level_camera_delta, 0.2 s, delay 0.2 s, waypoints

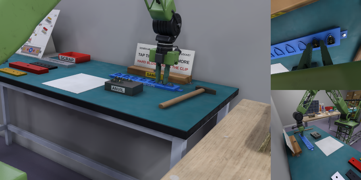R 121 323 1138, -2 100 -1, 82 1 -57, 25. Camera 338, 1 30 95, 100 -5 0

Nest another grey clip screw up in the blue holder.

R496486498500500500503
